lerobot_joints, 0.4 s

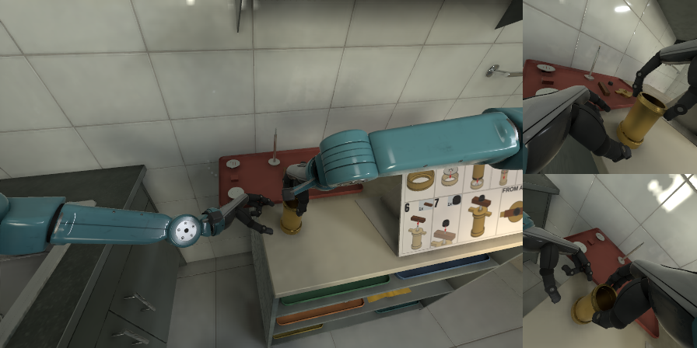R joints 116 47 -105 130 58 -76 87, 479 -151 103, -1 1 -100, 100 5 -1, 49, tips 16 14 124, 24 78 125, 7 78 125. L joints 98 23 -122 100 130 19 30, 493 -91 38, -23 -88 -42, -97 26 -1, 50, tips 15 -2 125, 15 -91 125, 6 -44 74. Torso joints 233. Base. Head -10 40. Camera 182 -14 456, 75 -13 -64, -17 -98 0
{"right_j1.pos": 116.1, "right_j2.pos": 46.8, "right_j3.pos": -104.8, "right_j4.pos": 130.3, "right_j5.pos": 58.4, "right_j6.pos": -75.5, "right_j7.pos": 87.1, "right_grip.pos": 51, "right_thumb_x.pos": 15.6, "right_thumb_y.pos": 14.1, "right_thumb_z.pos": 124.5, "right_index_x.pos": 24.0, "right_index_y.pos": 78.1, "right_index_z.pos": 125.1, "right_middle_x.pos": 6.6, "right_middle_y.pos": 78.1, "right_middle_z.pos": 125.1, "left_j1.pos": 97.9, "left_j2.pos": 23.3, "left_j3.pos": -122.3, "left_j4.pos": 100.1, "left_j5.pos": 130.5, "left_j6.pos": 19.0, "left_j7.pos": 30.3, "left_grip.pos": 53, "left_thumb_x.pos": 14.8, "left_thumb_y.pos": -2.1, "left_thumb_z.pos": 124.7, "left_index_x.pos": 15.3, "left_index_y.pos": -91.3, "left_index_z.pos": 125.3, "left_middle_x.pos": 6.3, "left_middle_y.pos": -43.8, "left_middle_z.pos": 74.0, "t1.pos": 232.7, "forward.pos": 0.0, "left.pos": 0.0, "turn_left.pos": 0.0, "pan.pos": -10.0, "tilt.pos": 40.0}

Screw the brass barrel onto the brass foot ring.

{"right_j1.pos": 116.7, "right_j2.pos": 26.9, "right_j3.pos": -106.3, "right_j4.pos": 117.8, "right_j5.pos": 74.1, "right_j6.pos": -103.0, "right_j7.pos": 138.0, "right_grip.pos": 36, "right_thumb_x.pos": 18.4, "right_thumb_y.pos": 47.1, "right_thumb_z.pos": 116.5, "right_index_x.pos": 21.7, "right_index_y.pos": 60.2, "right_index_z.pos": 121.5, "right_middle_x.pos": 6.3, "right_middle_y.pos": 63.0, "right_middle_z.pos": 121.2, "left_j1.pos": 97.8, "left_j2.pos": 23.3, "left_j3.pos": -122.2, "left_j4.pos": 100.0, "left_j5.pos": 130.3, "left_j6.pos": 18.8, "left_j7.pos": 30.4, "left_grip.pos": 52, "left_thumb_x.pos": 14.8, "left_thumb_y.pos": -2.2, "left_thumb_z.pos": 124.7, "left_index_x.pos": 15.4, "left_index_y.pos": -91.3, "left_index_z.pos": 125.3, "left_middle_x.pos": 6.3, "left_middle_y.pos": -43.8, "left_middle_z.pos": 74.1, "t1.pos": 233.2, "forward.pos": 0.0, "left.pos": 0.0, "turn_left.pos": 0.0, "pan.pos": -10.0, "tilt.pos": 40.0}
